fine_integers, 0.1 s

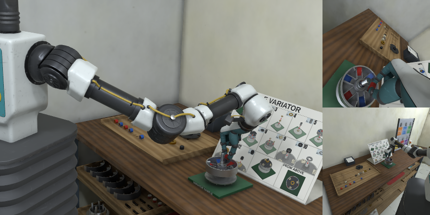R 446 -536 106, 0 1 -100, 49 87 1, 3, tips 17 34 124, 16 58 126, 7 45 63, -10 43 56, -22 42 51. Base. Camera -945 -1043 761, 83 46 -32, 50 -87 4
44560,-53577,10606,7884,30381,144,291,1738,3368,12428,1572,5769,12621,650,4548,6276,-996,4316,5605,-2191,4194,5063,0,0,0

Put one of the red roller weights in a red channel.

44534,-53599,10225,7814,30403,-16,39,1736,4567,12028,1794,4602,12188,646,4466,6352,-1013,4298,5594,-2155,4196,5053,0,-1,-1
